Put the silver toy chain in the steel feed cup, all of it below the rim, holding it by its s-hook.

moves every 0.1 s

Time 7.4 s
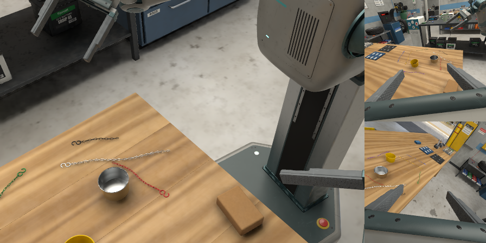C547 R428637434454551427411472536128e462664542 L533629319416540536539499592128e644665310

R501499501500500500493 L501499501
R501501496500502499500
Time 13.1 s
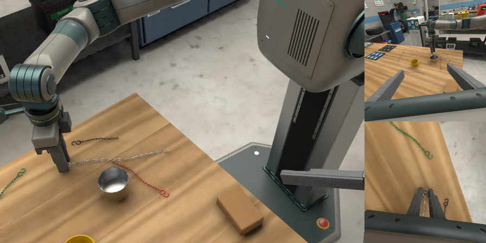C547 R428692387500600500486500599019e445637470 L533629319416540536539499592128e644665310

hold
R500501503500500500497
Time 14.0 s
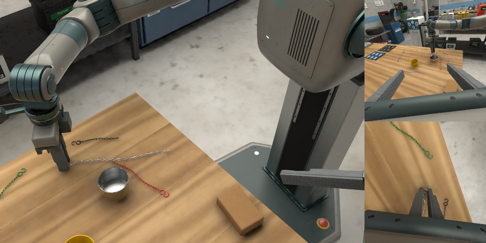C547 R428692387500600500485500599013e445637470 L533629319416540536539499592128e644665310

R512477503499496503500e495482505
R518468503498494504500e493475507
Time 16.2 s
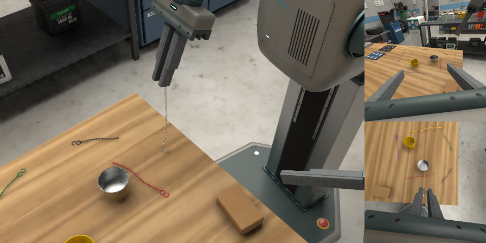C547 R489633397470593479441499581013e449575471 L533629319416540536539499592128e644665310

hold
hold
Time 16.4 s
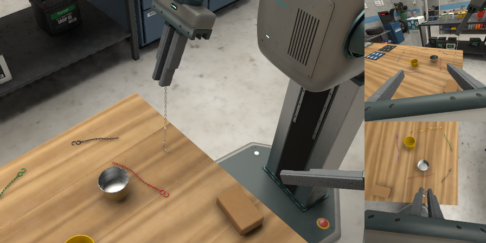C547 R489633397470593479441499580013e449575471 L533629319416540536539499592128e644665310

hold
hold
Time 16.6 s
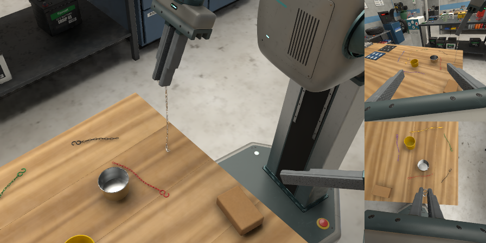C547 R489633397470593479441499580013e449575471 L533629319416540536539499592128e644665310

hold
hold
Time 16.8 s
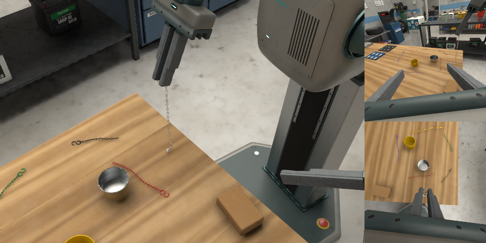C547 R489633397470593479441499580013e449575471 L533629319416540536539499592128e644665310

hold
hold
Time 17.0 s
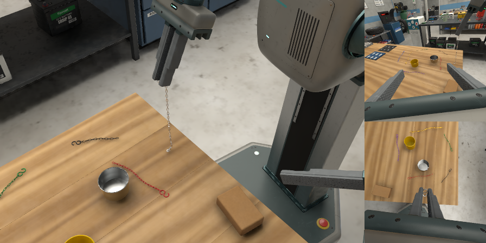C547 R489633397470593479441499580013e449575471 L533629319416540536539499592128e644665310

hold
hold
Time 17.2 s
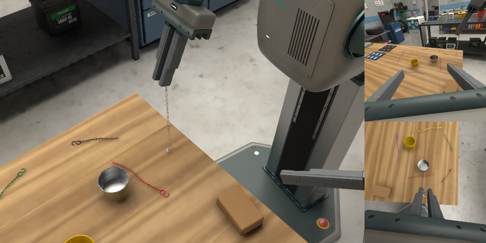C547 R489633397470593479441499580013e449575471 L533629319416540536539499592128e644665310

hold
R501493502
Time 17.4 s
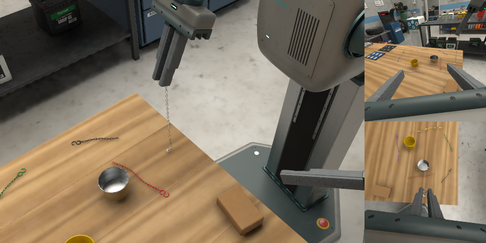C547 R489633397470593479441499580013e449575471 L533629319416540536539499592128e644665310

R500485501
R499473500
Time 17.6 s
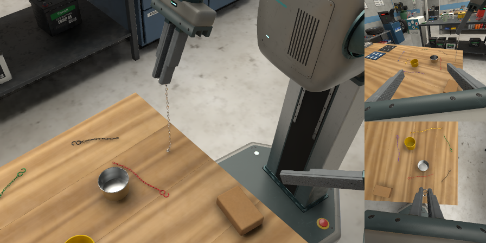C547 R489630397470593479440499580013e450574471 L533629319416540536539499592128e644665310

R496465498
R492459494499499500500
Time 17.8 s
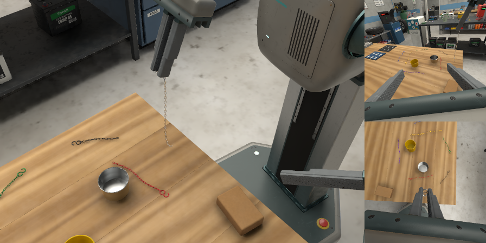C547 R489625396471593479440499580013e450572472 L533629319416540536539499592128e644665310

R488458489e510475507
R482462484499498501500e512472508
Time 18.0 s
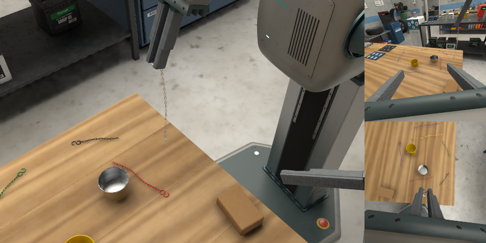C547 R487618394471593478440500580013e452569473 L533629319416540536539499592128e644665310

R477470479499498501500e510479504
R472481474499497502500
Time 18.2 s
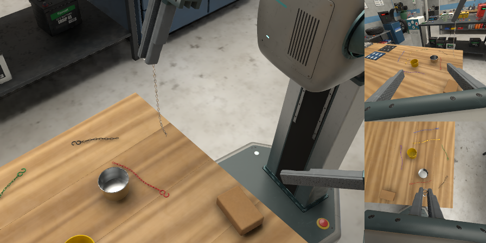C547 R483613391471593478439499579013e454564474 L533629319416540536539499592128e644665310

R467490469498497502500
R463496466498497502500
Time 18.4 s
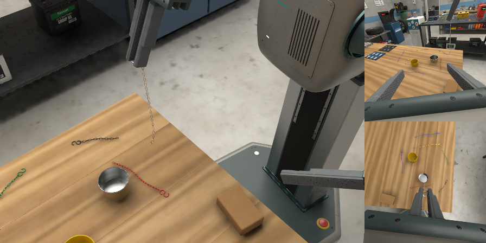C547 R478612385470593477437499578013e454564473 L533629319416540536539499592128e644665310

R462498465498497502500
R464499467498497502500
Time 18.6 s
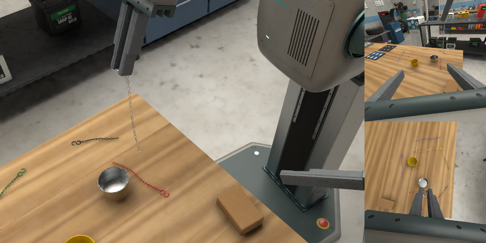C547 R471612379470592476436499577013e454566471 L533629319416540536539499592128e644665310

R468498470498497502500
R473499475498497502500
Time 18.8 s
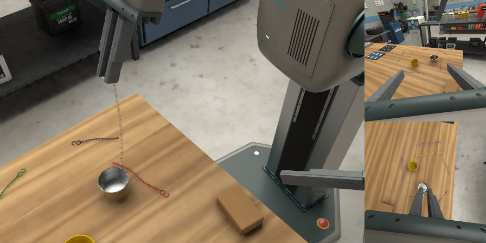C547 R466612374470592475435500576013e454567468 L533629319416540536539499592128e644665310

R477499479
R482499484498498501500
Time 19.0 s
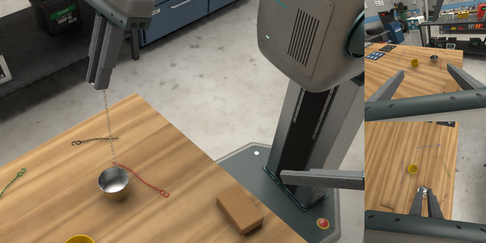C547 R463612371470592474434499575013e454569467 L533629319416540536539499592128e644665310

R487499489
R492499493
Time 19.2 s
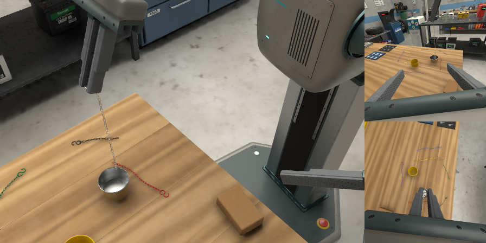C547 R460612369470591473433500575013e454569466 L533629319416540536539499592128e644665310

R496501497
R498508499
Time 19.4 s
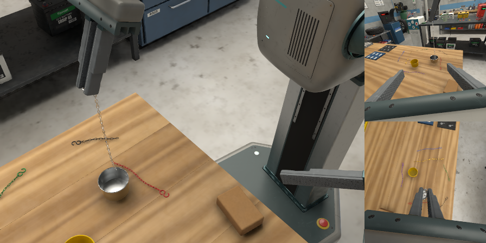C547 R460612368470591473433500575013e454570465 L533629319416540536539499592128e644665310

R500519501
R500535501
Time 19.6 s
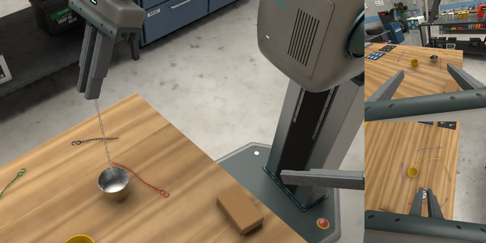C547 R460615368470591473433500575013e453571465 L533629319416540536539499592128e644665310

R500548502
R500556502
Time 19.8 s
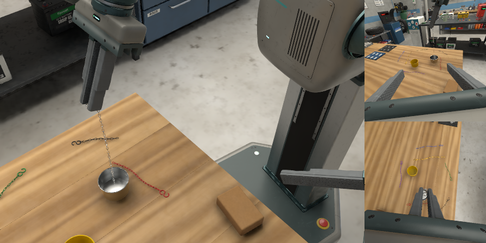C547 R460623368469591473433500575013e451575465 L533629319416540536539499592128e644665310

R501560502
R501560502
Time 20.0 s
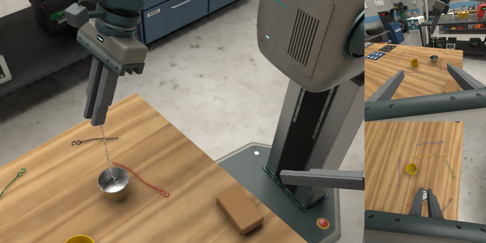C547 R459633368469591473433500575013e449580465 L533629319416540536539499592128e644665310

R502561502e489541497
R502560502
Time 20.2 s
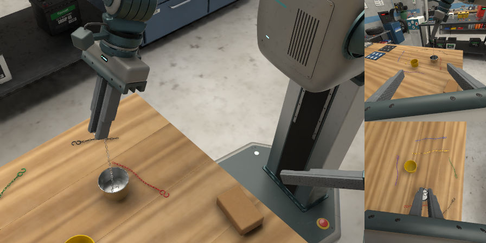C547 R460643368469591473433500575013e448586465 L533629319416540536539499592128e644665310

R502561502
R501561502
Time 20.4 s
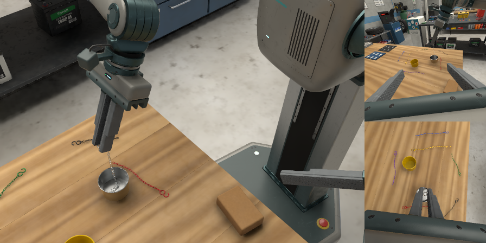C547 R460653368469591473433500575013e446592464 L533629319416540536539499592128e644665310

R502560503
R502554503
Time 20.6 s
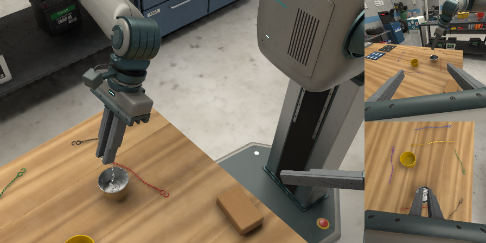C547 R460662368469591473433500575013e445599464 L533629319416540536539499592128e644665310

R502547503
R502536503
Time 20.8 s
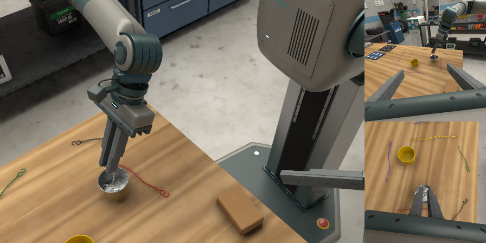C547 R460670369469591473433500575013e445604464 L533629319416540536539499592128e644665310

R502527503
R501516502
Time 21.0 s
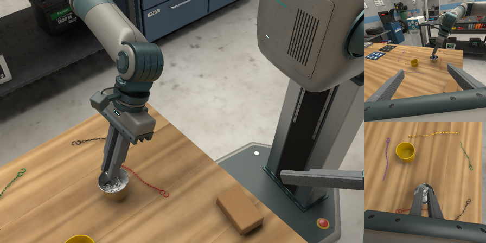C547 R460674369470591473433500575013e444607464 L533629319416540536539499592128e644665310

hold
hold
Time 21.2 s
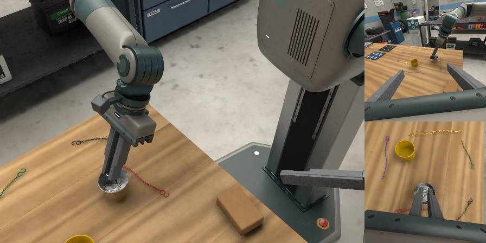C547 R461676369470591473433500575013e444609464 L533629319416540536539499592128e644665310

hold
hold
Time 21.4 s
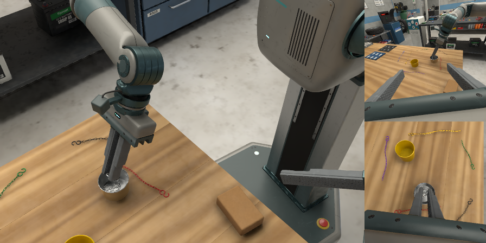C547 R460676369470591473433500575013e444609464 L533629319416540536539499592128e644665310

hold
hold
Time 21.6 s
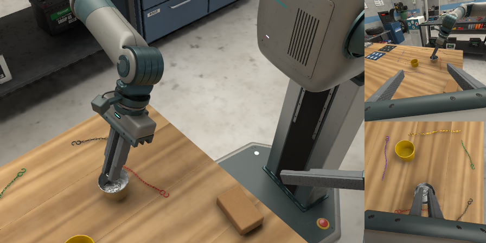C547 R460676369470591473433500575013e444609464 L533629319416540536539499592128e644665310

hold
hold
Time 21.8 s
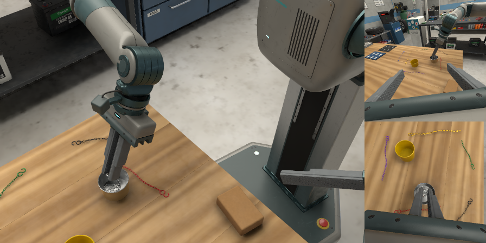C547 R460676369470591473433500575013e444609464 L533629319416540536539499592128e644665310

hold
hold
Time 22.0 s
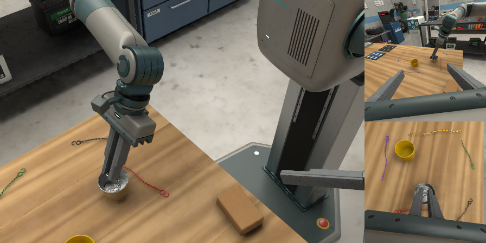C547 R460676369470591473433500575013e444609464 L533629319416540536539499592128e644665310

hold
hold
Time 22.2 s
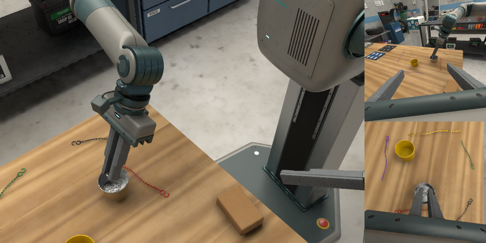C547 R460676369470591473433500575013e444609464 L533629319416540536539499592128e644665310

hold
hold
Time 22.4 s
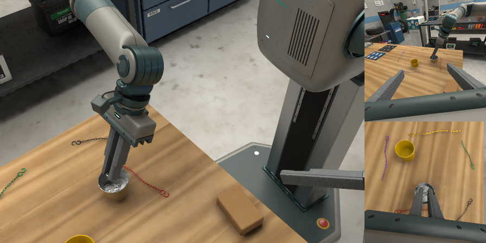C547 R460676369470591473433500575013e444609464 L533629319416540536539499592128e644665310

hold
hold
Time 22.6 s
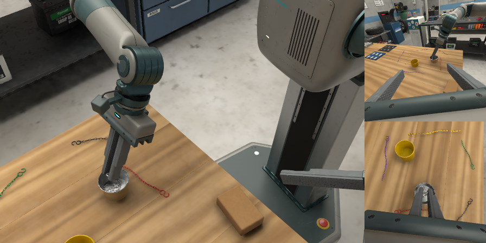C547 R460676369470591473433500575013e444609464 L533629319416540536539499592128e644665310

hold
hold
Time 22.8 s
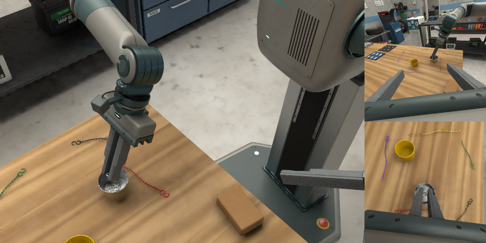C547 R460676369470591473433500575013e444609464 L533629319416540536539499592128e644665310

hold
hold
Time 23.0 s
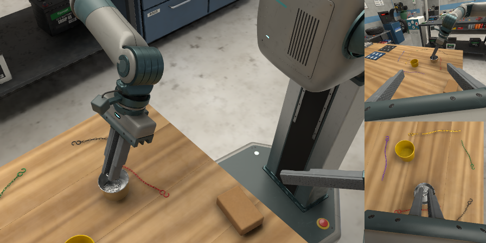C547 R460676369470591473433500575013e444609464 L533629319416540536539499592128e644665310

hold
hold
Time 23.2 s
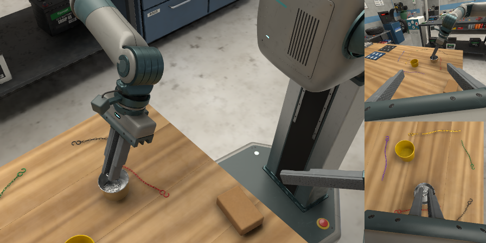C547 R460676369470591473433500575013e444609464 L533629319416540536539499592128e644665310

hold
hold
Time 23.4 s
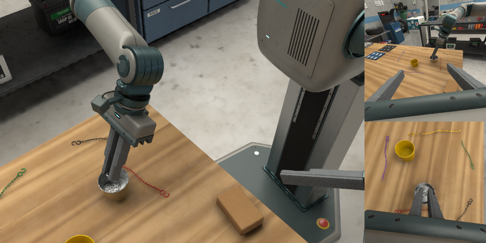C547 R460676369470591473433500575013e444609464 L533629319416540536539499592128e644665310

hold
hold
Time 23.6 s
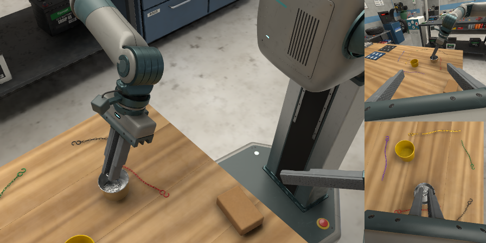C547 R460676369470591473433500575013e444609464 L533629319416540536539499592128e644665310

hold
hold
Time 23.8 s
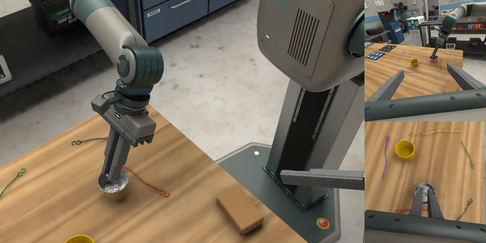C547 R460676369470591473433500575013e444609464 L533629319416540536539499592128e644665310

hold
hold
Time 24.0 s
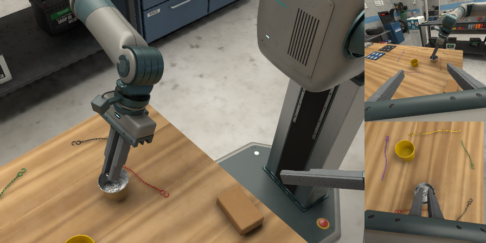C547 R460676369470591473433500575013e444609464 L533629319416540536539499592128e644665310

hold
hold
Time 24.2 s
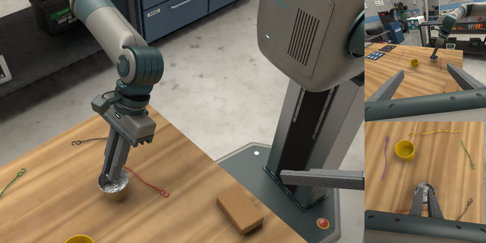C547 R460676369470591473433500575013e444609464 L533629319416540536539499592128e644665310

hold
hold
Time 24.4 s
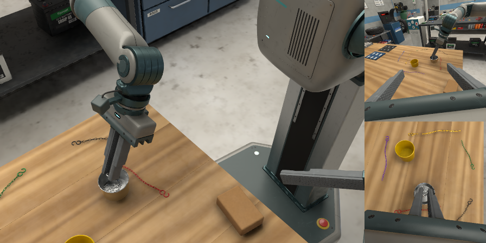C547 R460676369470591473433500575013e444609464 L533629319416540536539499592128e644665310

hold
hold
